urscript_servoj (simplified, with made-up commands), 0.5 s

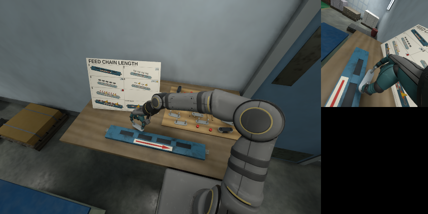R joints 12 37 65 109 -9 25 -19, 332 370 946, -24 8 -97, 35 94 -1, 37, tips 13 5 105, 13 73 105, 5 37 57. Torso joints 536. Base. Head 13 50. Camera 14 177 1504, 62 14 -77, 23 -97 0
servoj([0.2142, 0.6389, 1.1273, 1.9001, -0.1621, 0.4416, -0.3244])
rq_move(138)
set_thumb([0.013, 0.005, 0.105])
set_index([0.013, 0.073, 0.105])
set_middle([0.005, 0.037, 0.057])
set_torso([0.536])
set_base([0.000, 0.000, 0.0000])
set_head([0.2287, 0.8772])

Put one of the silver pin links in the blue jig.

servoj([-0.0662, 0.9133, 1.0702, 1.6150, -0.2707, 0.6183, -0.5004])
rq_move(185)
set_thumb([0.013, 0.009, 0.105])
set_index([0.013, 0.068, 0.105])
set_middle([0.005, 0.037, 0.058])
